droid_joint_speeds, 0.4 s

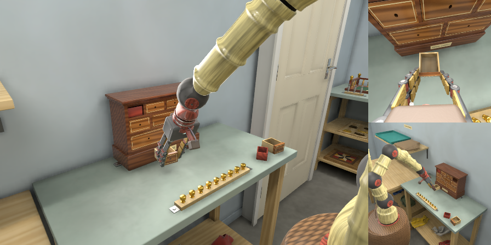R joints -31 -15 53 99 -39 19 58, 536 236 75, 49 6 -87, 13 -99 1, 56. Torso joints 97. Base. Camera -142 471 462, 86 -36 -35, -39 -92 0

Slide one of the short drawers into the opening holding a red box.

[-0.10, 0.07, -0.53, -0.03, 0.61, 0.39, -0.76, 0.66, 0.000, 0.000, 0.000, 0.000]
